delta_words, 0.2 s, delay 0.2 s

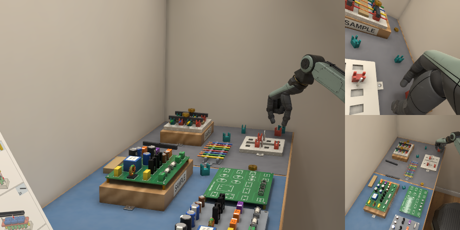R 424 389 1758, 0 100 0, -60 0 80, 20, tips 19 29 149, 20 84 150, 8 52 90, -14 49 80. Base. Camera 1320, 0 21 98, 100 -2 0

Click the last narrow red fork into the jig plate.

R right 13 away 52 ccw 16 close 1t500500500i500500500m500500500r500500500 B500500500
